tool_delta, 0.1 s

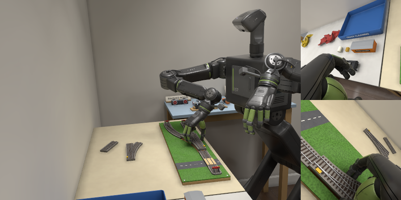R 178 533 1270, 0 100 0, -95 0 -33, 46, tips 15 15 124, 23 75 125, 6 76 125, -10 42 56, -22 41 51. L 324 350 905, 1 100 1, 69 -1 72, 45, tips 15 -17 125, 24 -77 125, 7 -78 125, -10 -40 66, -21 -39 59. Base. Camera 572, -2 25 97, 100 7 0

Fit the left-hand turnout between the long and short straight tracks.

R501500506500500500485t501512499i499494500m500495499r500500501l500500500 L500500500500500500499i500501500m500501500l500499499 B500500500
